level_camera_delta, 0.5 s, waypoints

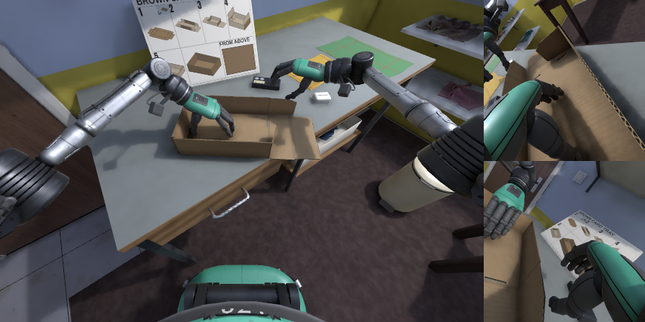R 132 355 535, -53 82 21, -77 -57 30, 55, tips 15 12 124, 21 81 125, 4 82 125, -13 82 121, -27 85 109. L -95 422 399, 3 100 1, -100 3 3, 96, tips 15 11 123, 21 -106 124, 4 -106 125, -13 -107 121, -28 -104 102. Base. Head 0 44. Camera 1217, 0 83 56, 100 0 0

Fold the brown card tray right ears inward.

R500503501500500500501t500500500i500499500m500500500r500499500 L498507499499500501491t500497501i500499499m500503501r500500500l500500500
